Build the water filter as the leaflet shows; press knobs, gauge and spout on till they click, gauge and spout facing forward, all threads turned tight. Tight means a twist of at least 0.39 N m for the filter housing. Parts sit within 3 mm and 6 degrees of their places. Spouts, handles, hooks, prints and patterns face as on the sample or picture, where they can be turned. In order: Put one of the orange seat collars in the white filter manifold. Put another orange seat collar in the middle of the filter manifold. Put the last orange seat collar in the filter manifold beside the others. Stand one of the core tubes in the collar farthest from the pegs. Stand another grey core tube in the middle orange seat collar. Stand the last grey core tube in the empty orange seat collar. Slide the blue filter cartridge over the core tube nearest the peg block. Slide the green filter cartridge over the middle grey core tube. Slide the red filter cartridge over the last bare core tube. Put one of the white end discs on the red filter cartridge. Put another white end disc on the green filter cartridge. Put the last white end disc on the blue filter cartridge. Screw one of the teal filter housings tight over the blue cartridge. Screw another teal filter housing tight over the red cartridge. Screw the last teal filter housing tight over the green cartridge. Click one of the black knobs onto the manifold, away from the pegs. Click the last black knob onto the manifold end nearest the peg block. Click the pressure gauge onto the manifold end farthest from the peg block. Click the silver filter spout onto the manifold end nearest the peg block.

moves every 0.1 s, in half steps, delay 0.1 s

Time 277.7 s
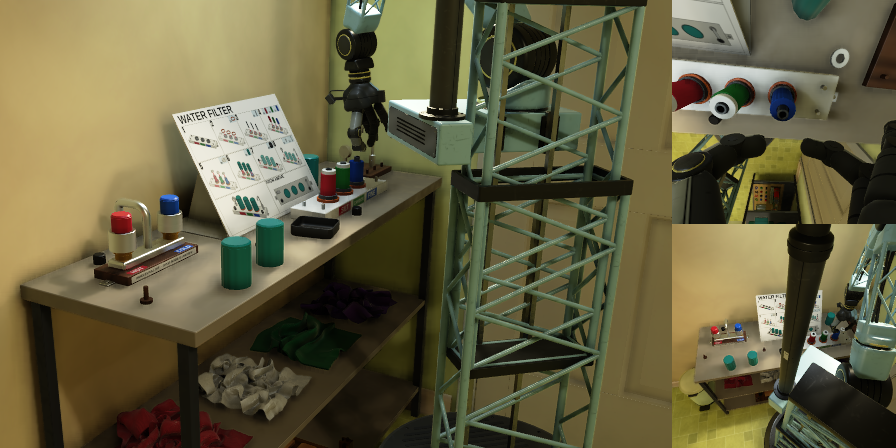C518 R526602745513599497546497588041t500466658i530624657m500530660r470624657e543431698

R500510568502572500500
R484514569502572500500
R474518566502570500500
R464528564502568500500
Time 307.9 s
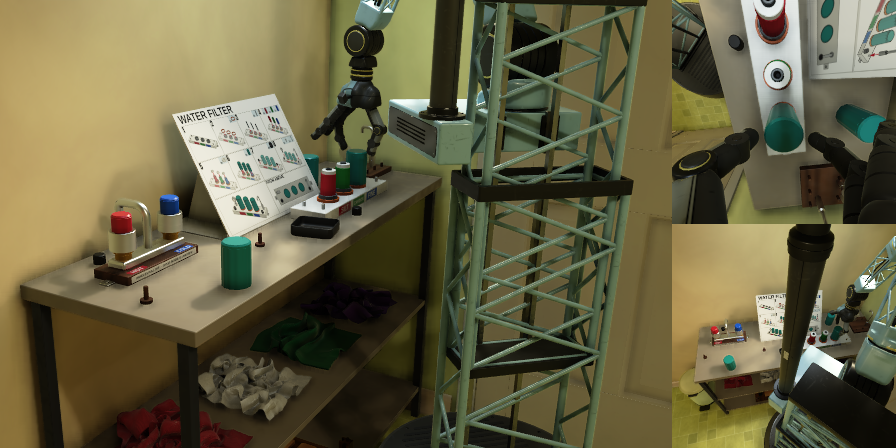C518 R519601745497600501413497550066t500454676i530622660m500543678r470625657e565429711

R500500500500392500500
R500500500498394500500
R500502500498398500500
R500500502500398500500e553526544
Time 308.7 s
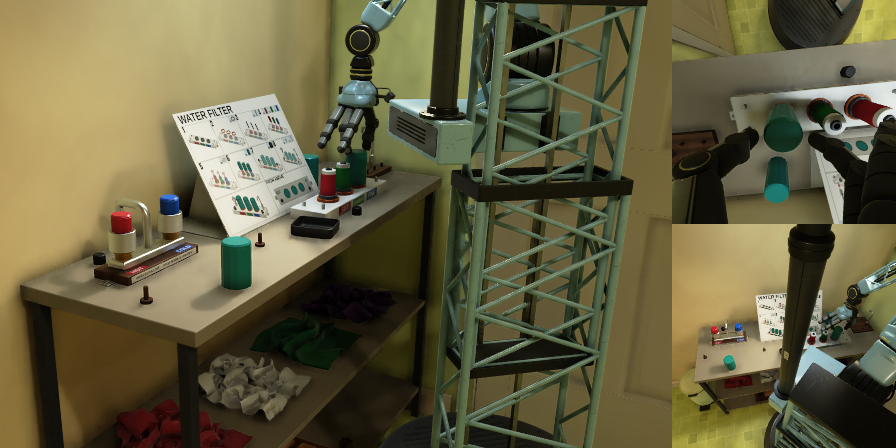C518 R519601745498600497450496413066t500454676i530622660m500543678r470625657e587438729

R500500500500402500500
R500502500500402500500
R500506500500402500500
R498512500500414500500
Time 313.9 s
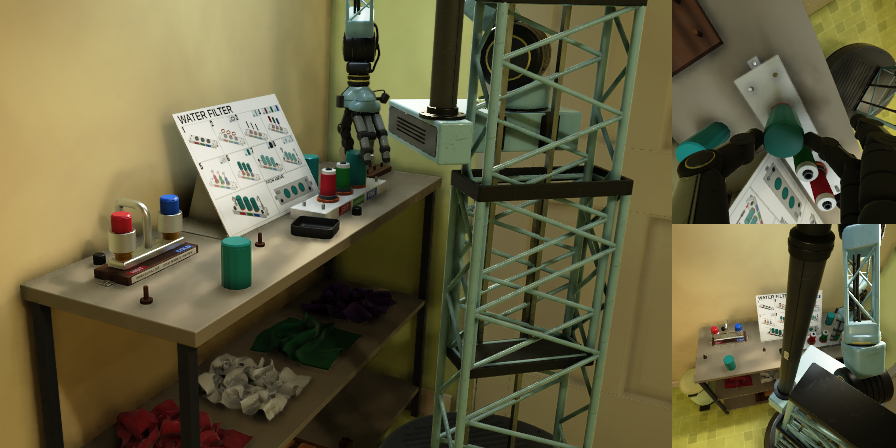C518 R519605746501600498545498411051t500461675i530595676m500536678r470595677e521438683

R500502500500546500500
R500500498500520500500
R500500498
hold
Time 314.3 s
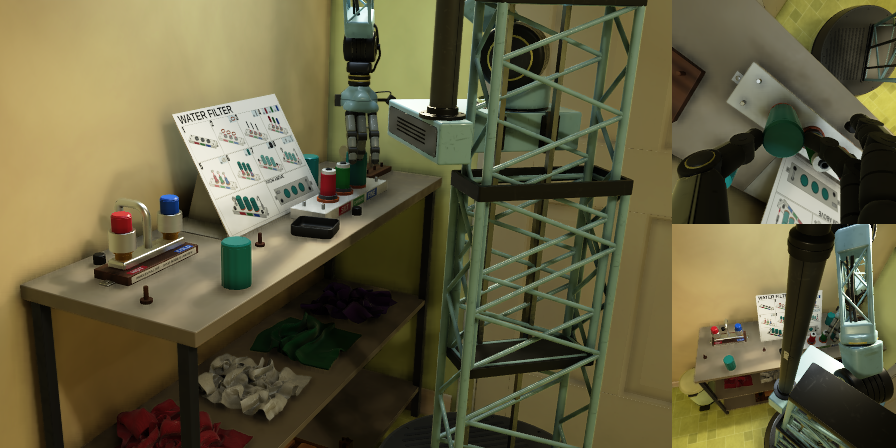C518 R519605746501600498516498401051t500461676i530595676m500535678r470595677e517440680

hold
R500502498500502500500t500508498m500488497
R500502498500504500500t500501500m500500501e491506493
R500500498500504500500t500499500m500501500e485508488
R500500498500500500500e487508488
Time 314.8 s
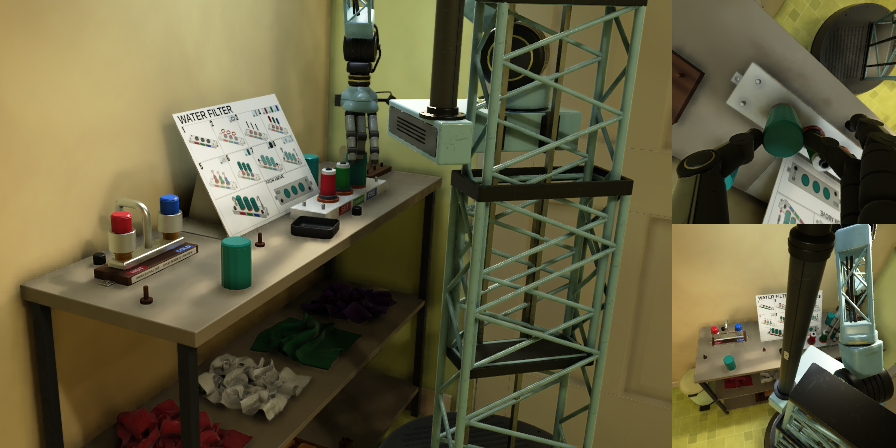C518 R519605746501600498515498401053t500460676i530595676m500536678r470595677e516441680

R500492500500480500500t500499500m500501500
R502484500500454500500m500501500
R502482500500422500500t500496500i500502499m500505500r500502499
R500486500500400500500t500495500i500515492m500506500r500515491
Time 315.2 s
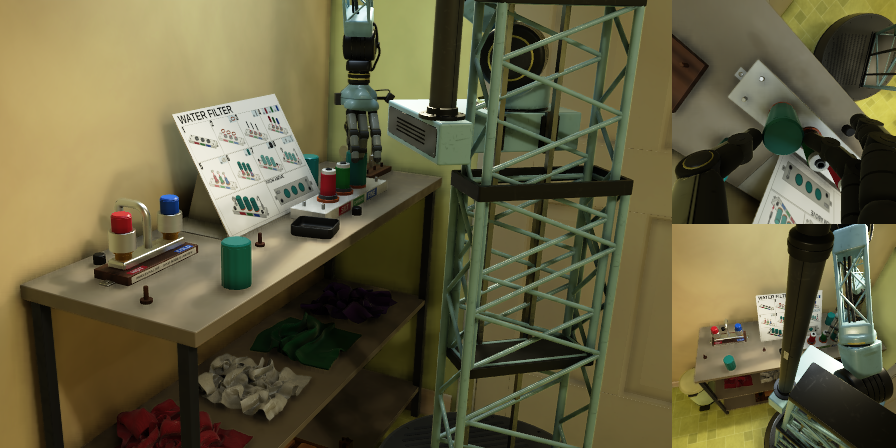C518 R519603746501600498530498405056t500458676i530595676m500537678r470595677e517440679

R498490502500392500500t500496500i500519489r500517491
R500496500500390500500t500498500i500518489r500516490
R500498500500390500500i500515489r500515489
R500498500500390500500i500511491r500512490
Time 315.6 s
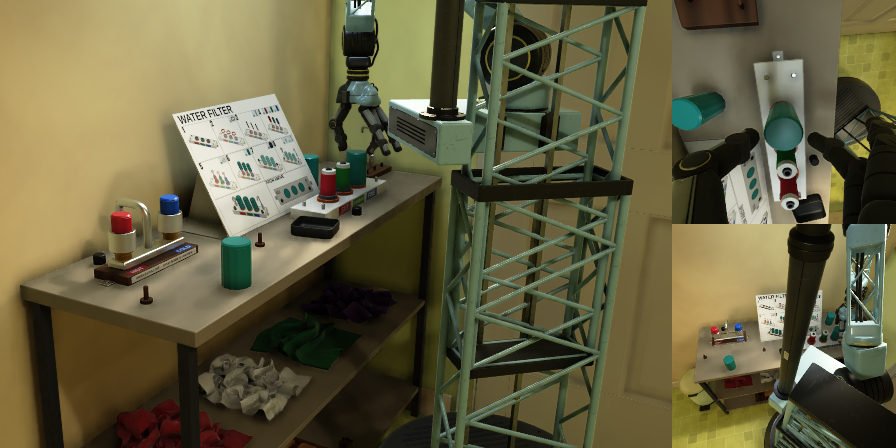C518 R519601745503600499588497453065t500454676i530612667m500543678r470611668e525435683

R500500498500390500500i500508494r500510492
R502500498500390500500
R502500500500390500500i500502498
R502500500500390500500
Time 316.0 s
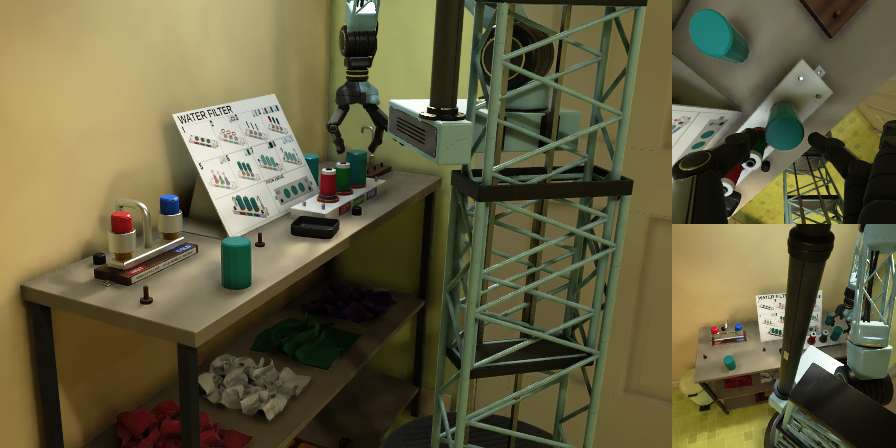C518 R519601745503600501594497533065t500454676i530624657m500543678r470624657e534431689

R500498500500392502500i500502498
R500498498500392502500i500504496
R502500500500390500500
R502500500500390500500
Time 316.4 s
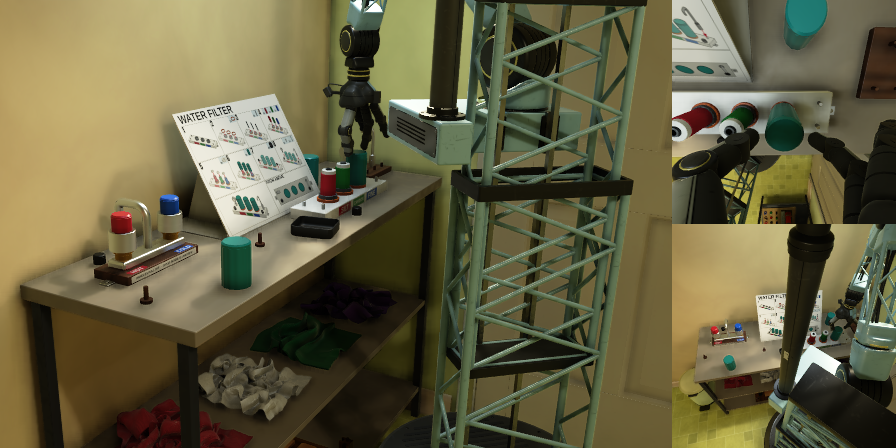C518 R519601745501600503540497592065t500454676i530622659m500543678r470625657e544429696

R500500500498392500500
R502498500498392500500
R502500500500390500500
R500500500500390502500
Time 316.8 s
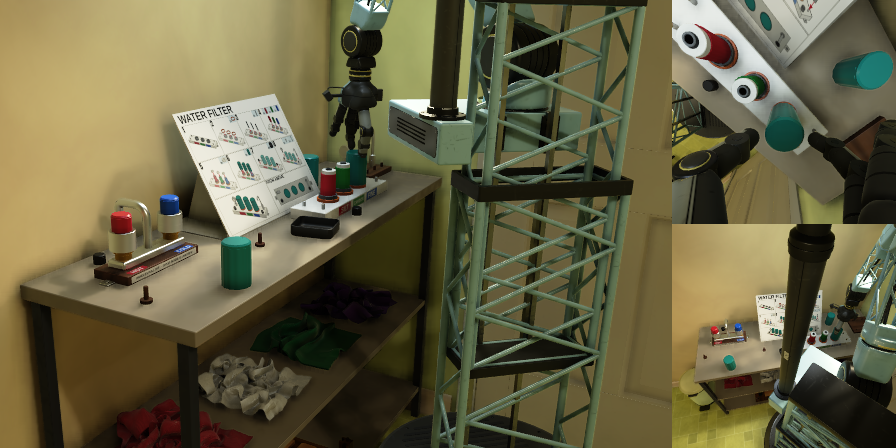C518 R519601745499600502460498591065t500454676i530622659m500543678r470625657e554428703

R500500500500392502500
R502500502500392500500
R502500500500390500500
R500500500498390500500
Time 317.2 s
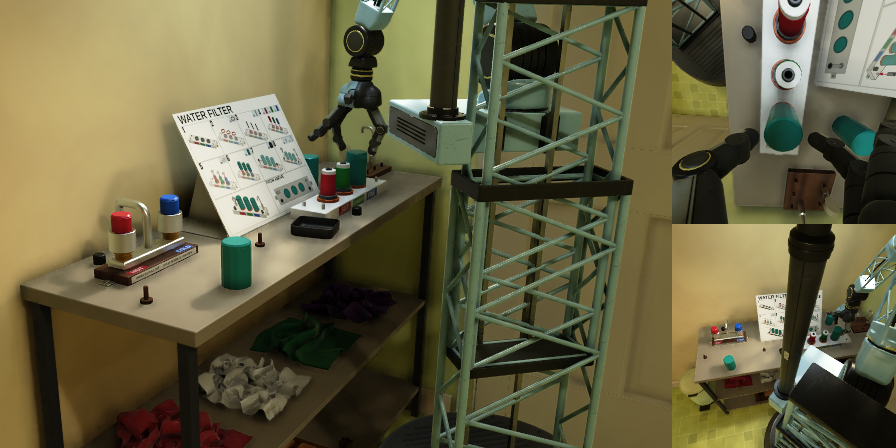C518 R519601745497600501405497532065t500454676i530622659m500543678r470625657e564429711

R502500502498394500500
R502500502500396500500
R500500500500396500500e551522544
R498500500500396500500
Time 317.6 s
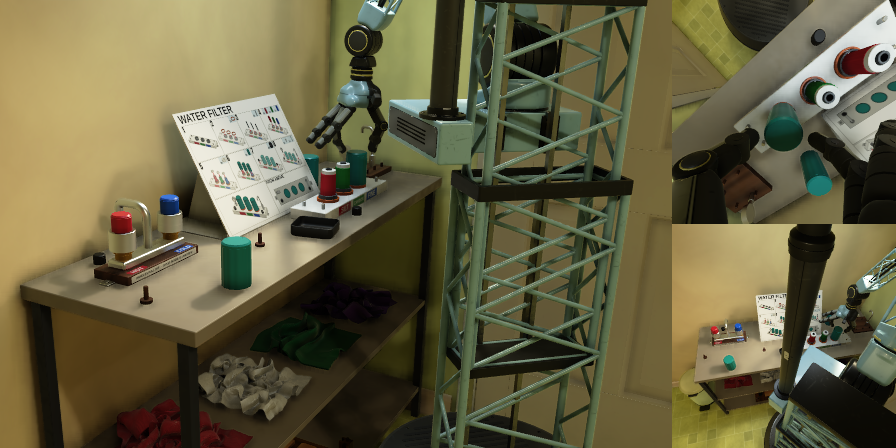C518 R519601745497600498411497454065t500454676i530622659m500543678r470625657e575433719

R500502500500398502500
R500500500500398502500
R500500498500398500500
R500500500500400500500
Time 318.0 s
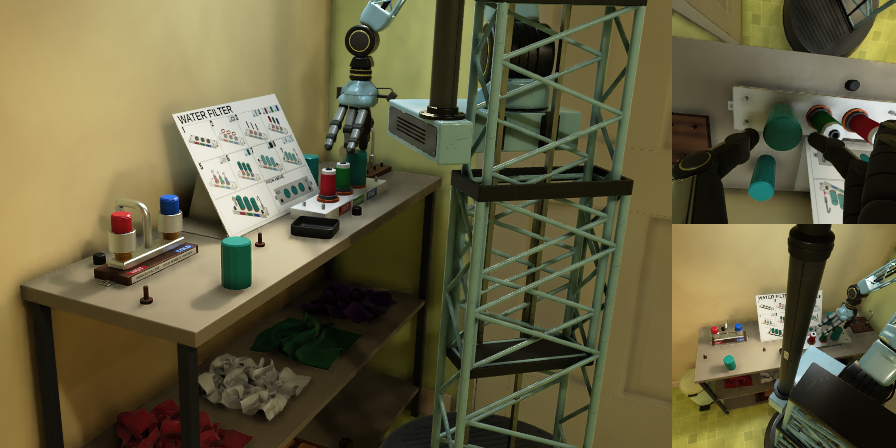C518 R518601745498600497469497405065t500454676i530622659m500543678r470625657e585438728

R500504500500400500500
R500510500500400500500
R500516500500412500500
R500520500500432500500
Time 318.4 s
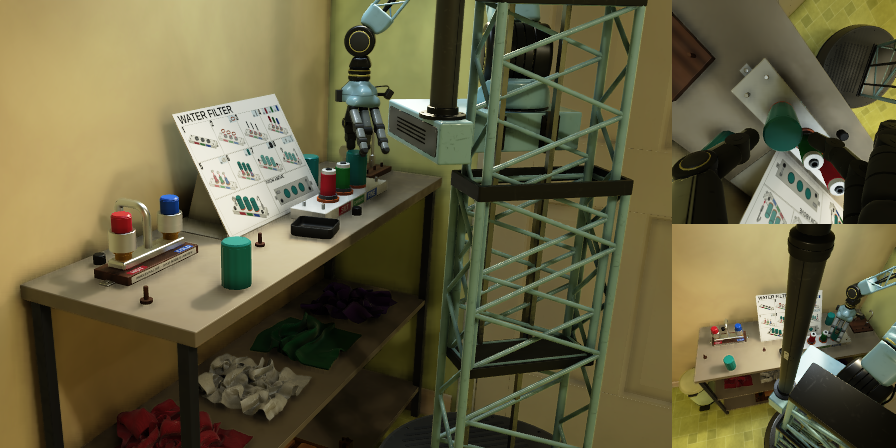C518 R519602745500600497543497410065t500454676i530622659m500543678r470625657e593445735

R500514500500458500500
R500506500
hold
hold
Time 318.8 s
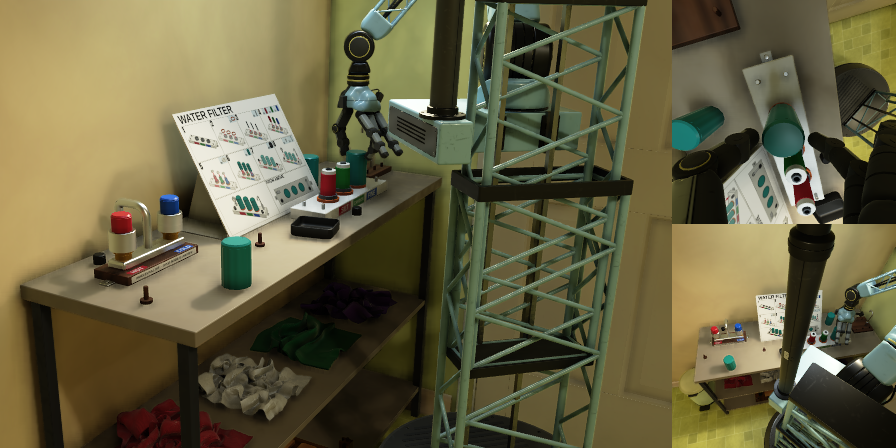C518 R519605745501600497571497430065t500454676i530622659m500543678r470625657e595449740

Ri500503497
R500500500500502500500t500504500m500496500
R500500500500504500500t500505500m500495500
R500500500500504500500t500505500i500503497m500495500
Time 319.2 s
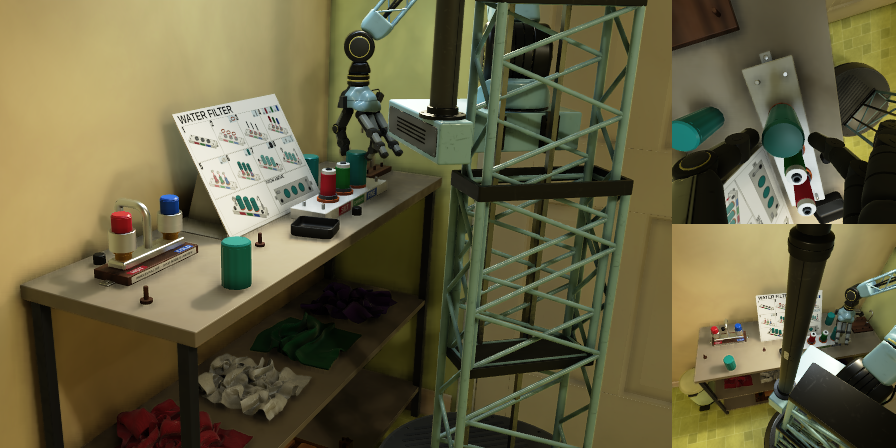C518 R519605745501600497570497429064t500455676i530622660m500543678r470625657e595449740

R500500500500504500500t500505500m500495500
R500500500500506500500t500501500m500495500
R500500500500508500500m500499500
R500500498500524500500t500506499i500503498m500491498r500498502
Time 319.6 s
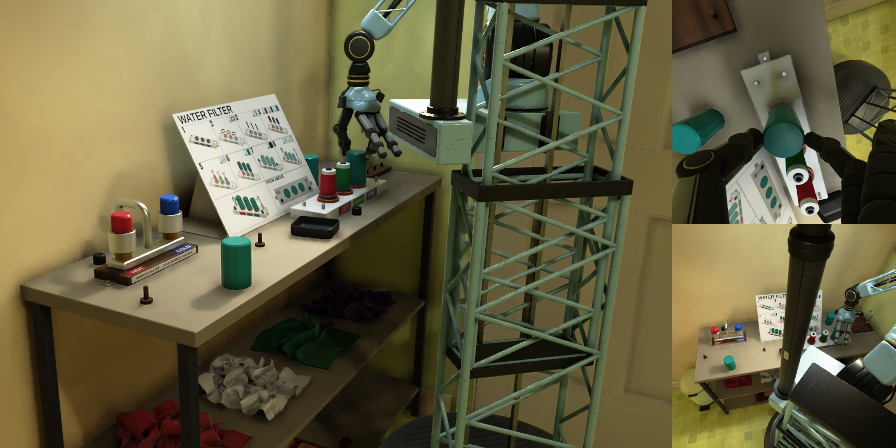C518 R519605745501600497568497427056t500459676i530621661m500538678r470625657e595449739

R500500500500544500500t500512498i500499501m500482496r500493506e489488491
R500500500500570500500t500517496i500494504m500476493r500493506
R500500500500588500500i500492506m500478494r500492506
R500498500500598500500t500517496i500492506m500476493r500492506
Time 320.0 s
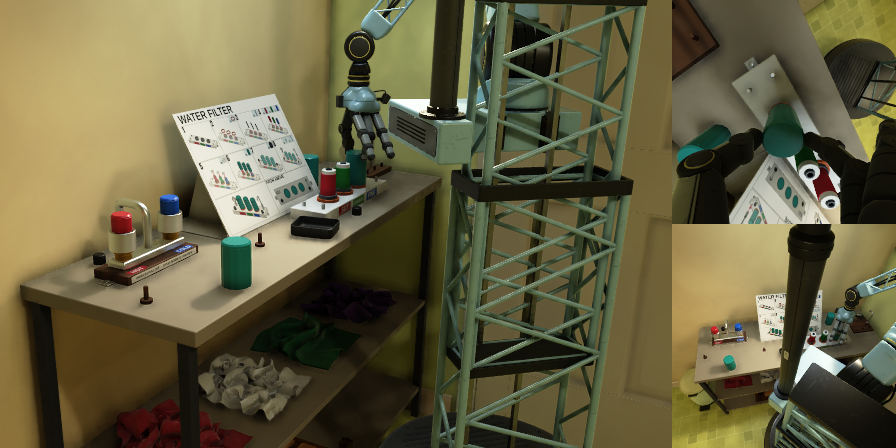C518 R518605745500600497541497409052t500460676i530619662m500536678r470619661e592446737

R500498498500600500500i500492505r500492506
R500500498500602500500i500492505r500492505
R500498498500602500500i500492505r500492505
R500498498498602500500i500492505r500492505
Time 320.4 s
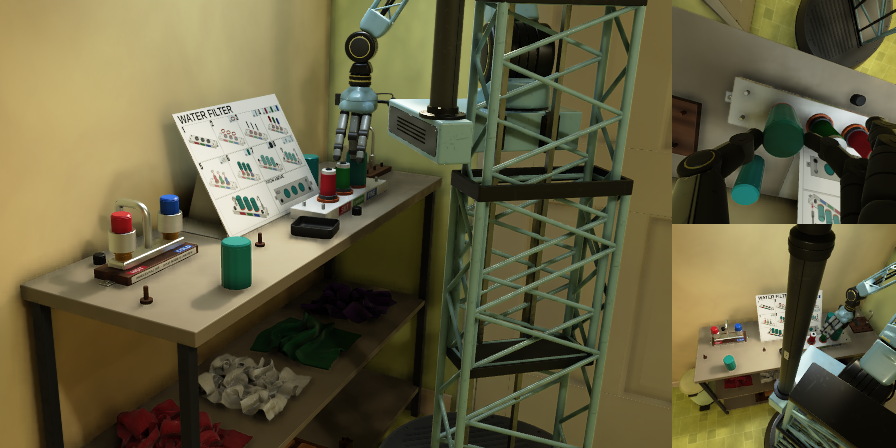C518 R518605745498600497469497405051t500461676i530609669m500535678r470610668e583440730

R500500498498602500500i500492505r500492505
R500500498500604500500i500493504r500493504
R500500498500606498500
R500500498500608500500
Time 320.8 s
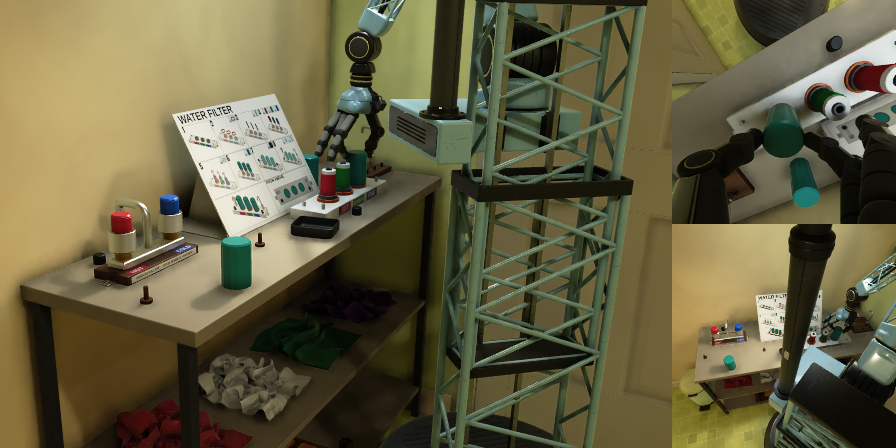C518 R518605745497600498411496454051t500461676i530600674m500535678r470601674e573435722

R500500498500608500500
R500500498500608500500i500499500r500498501
R498500498500608500500
R498500498500608500500
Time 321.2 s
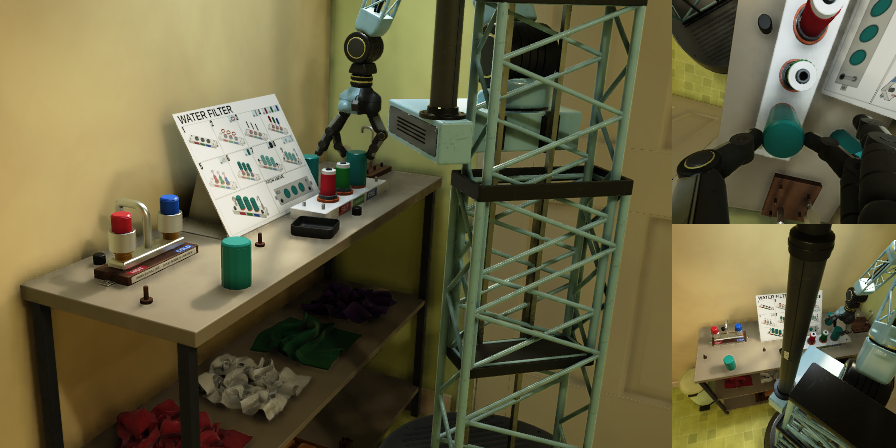C518 R519605746497600501405497532051t500461676i530597676m500535678r470598675e562432714

R500500498498608500500i500498501
R500500500500486500500
hold
hold
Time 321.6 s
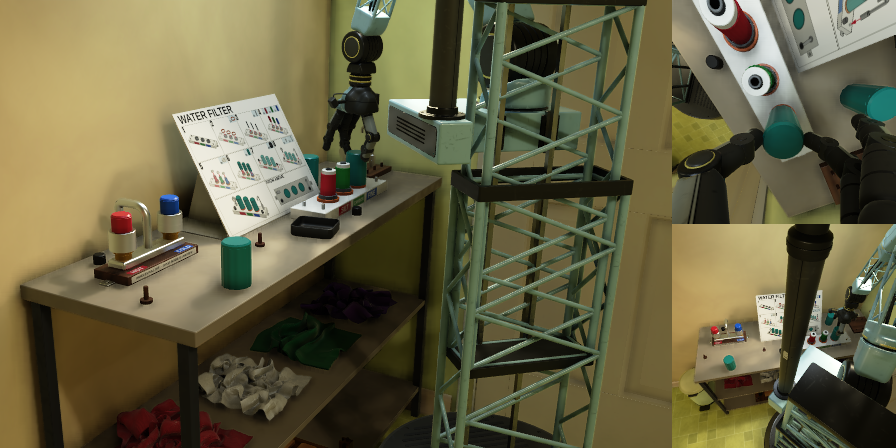C518 R518605745498600502432497573051t500461675i530596676m500535677r470597676e556431709

hold
hold
R502502502500506500500
R502504502500514500500t500524493i500501499m500465488r500500499
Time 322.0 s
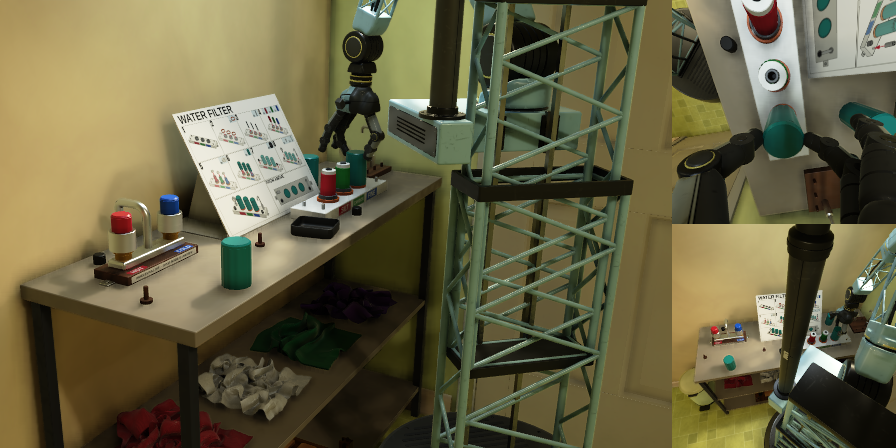C518 R518605745497600502422497563051t500461675i530595677m500535677r470597676e558431710

R500504502500518500500t500529491m500458484
R502502502500518500500m500457483r500499500
R502502502500516500500t500529491i500499500r500498501
R502504502500514500500
